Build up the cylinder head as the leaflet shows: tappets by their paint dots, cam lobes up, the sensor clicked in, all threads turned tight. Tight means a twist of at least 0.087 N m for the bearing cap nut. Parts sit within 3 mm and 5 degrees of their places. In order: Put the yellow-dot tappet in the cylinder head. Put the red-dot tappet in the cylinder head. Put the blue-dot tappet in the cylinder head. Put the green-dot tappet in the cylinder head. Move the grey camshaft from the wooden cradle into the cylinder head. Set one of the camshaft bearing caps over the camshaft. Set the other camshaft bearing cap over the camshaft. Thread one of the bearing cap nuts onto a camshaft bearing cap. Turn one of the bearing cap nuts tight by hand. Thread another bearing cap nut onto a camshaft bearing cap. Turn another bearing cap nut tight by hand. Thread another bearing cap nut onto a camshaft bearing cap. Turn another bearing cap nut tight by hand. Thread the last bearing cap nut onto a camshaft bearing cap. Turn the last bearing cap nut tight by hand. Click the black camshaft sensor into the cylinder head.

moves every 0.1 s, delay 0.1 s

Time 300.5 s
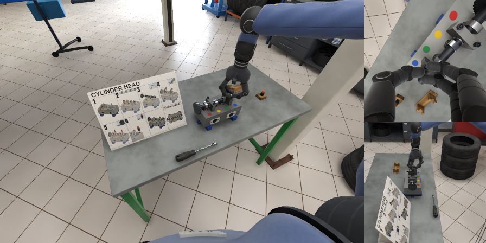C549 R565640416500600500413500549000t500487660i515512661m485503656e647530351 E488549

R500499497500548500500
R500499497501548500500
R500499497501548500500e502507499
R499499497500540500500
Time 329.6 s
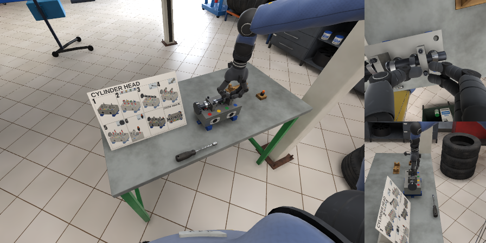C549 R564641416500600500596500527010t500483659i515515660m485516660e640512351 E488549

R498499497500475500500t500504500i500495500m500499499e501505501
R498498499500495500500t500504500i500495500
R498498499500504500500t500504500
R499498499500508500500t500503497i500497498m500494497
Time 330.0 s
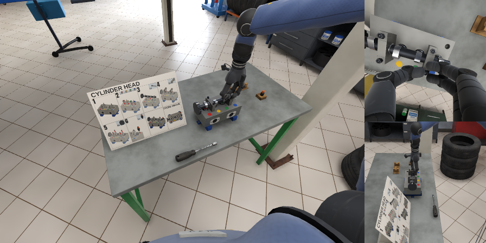C549 R563641416500600500579500561001t500488659i515509660m485514661e640514352 E488549

R501499500500523500500t500507494i500495496m500488495
R502499501500540500500t500512490i500492493m500484492
R503499500500549500500t500512491i500493495m500485492e504510500
R503499500500551500500t500513491i500494497m500484492
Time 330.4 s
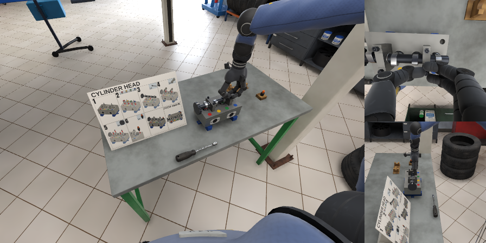C549 R563641416500600500595500532000t500489659i515504657m485514661e641516352 E488549

R503499499500550500500
R503499499501550500500e506510498
R503499498501549499500t500514491m500483492
R502499498500547499500e503504499
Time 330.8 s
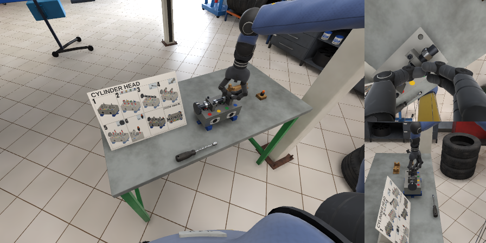C549 R565641417500600500594500467000t500489659i515502656m485514661e644520351 E488549

R502499497500545500500e502502499
R502499497500545500500
R501499496500547500500
R501499496500548500500t500514490i500495497m500482491e505509498
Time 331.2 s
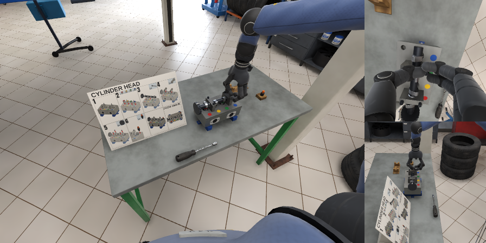C549 R566641416500600500544500410000t500490659i515502656m485514661e645521350 E488549

R500499496500547500500e503507499
R500499495500547499500e503506499
R499499495500548499500e504508499
R498499496500548500500e504509499
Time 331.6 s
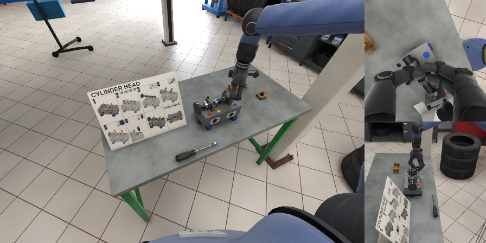C549 R567641415500600500475500403000t500490659i515502656m485514661e647524349 E488549

R498499496501548500500e502509500
R497499496500548499500e501508501
R497499497500547500500e500506501
R497499498500538500500e499500501
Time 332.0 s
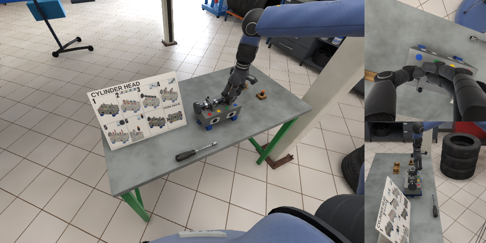C549 R566641413500600500418500443000t500490659i515502656m485514662e648527349 E488549

R497499498500527500500
R498499499500519500500
R498499499500513500500
R499499499500507500500
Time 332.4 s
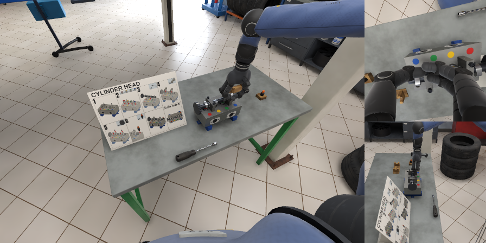C549 R566641412500600500401500485000t500490659i515502656m485514662e648527349 E488549

hold
hold
R499499499500507499500e499499501
R498499499500513499500
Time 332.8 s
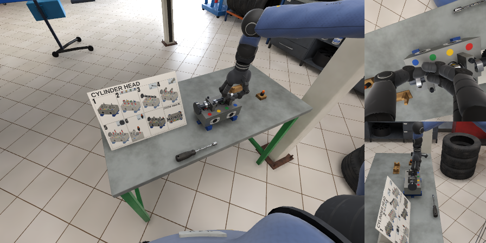C549 R565641412500600500400500491000t500490659i515502656m485514662e649527349 E488549

R498499499500516500500
R498499499500515500500e498497501
R499499499500509500500
hold
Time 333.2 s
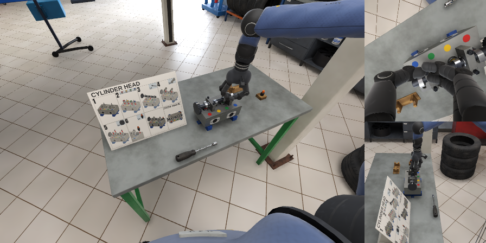C549 R565641412500600500401500513000t500490659i515502656m485515662e648526349 E488549

hold
R499499499500504499500
R499499499500508499500
R499499499500507500500
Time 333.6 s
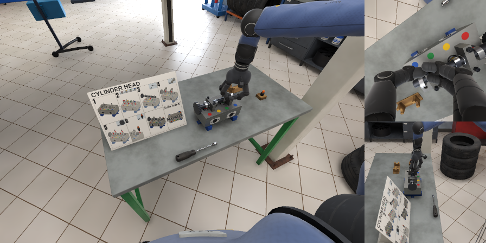C549 R565641412500600500402500518000t500490659i515502656m485515662e648526349 E488549

R499499499t500511493i500496498m500485493
Rt500504498i500499499m500495498
R499499499500499500500t500499500i500501500m500501500
R499499499500498500500t500498500i500502500m500502500
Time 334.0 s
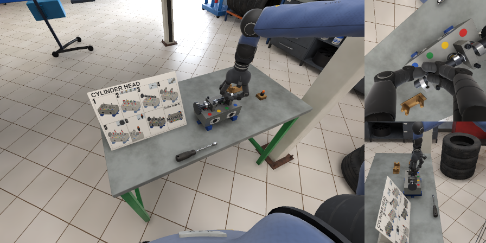C549 R565641412500600500403500524000t500490659i515502657m485514662e648526349 E488549

R500498499500498500500t500496500i500504500m500504500
R499498499t500495500i500505500m500505500
Rt500493500i500512502m500505499
Ri500511503m500501499
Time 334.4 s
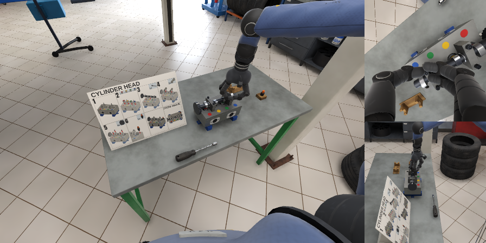C549 R565641412500600500402500521003t500486659i515505657m485518662e648526349 E488549

Ri500509503m500499499
R500497499t500497499i500506501m500499499
R503493501t500490499i500512501m500508499
R507489504t500489500i500512501m500510500e502495497
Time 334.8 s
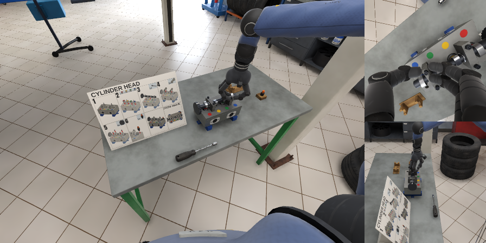C549 R565641412500600500402500521014t500481659i515516660m485519661e648526349 E488549

R520489513m500509500e504496495
R534493524501501500500t500496500i500505500e509501492
R546501531501502501500e512509491
R552508535501503502500e511511492
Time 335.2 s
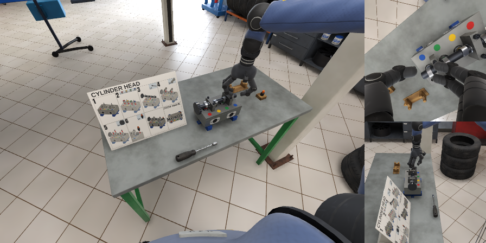C549 R574637418500600500402499522035t500471659i515528660m485528660e650525347 E488549

R555514536501504502500e507512496
R553518536501504501500e504513499
R551520535502504501500e501516503
R551522535502504501500e498515505
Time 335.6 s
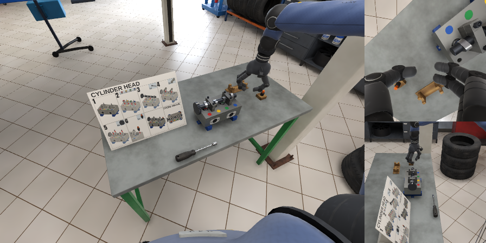C549 R596643434496600500404496527036t500470658i515529660m485529660e653529344 E488549

R552524534502503501500e494516509
R551524534502503501500e490518513
R548523531e486517516
R540522526502502500500e484517517
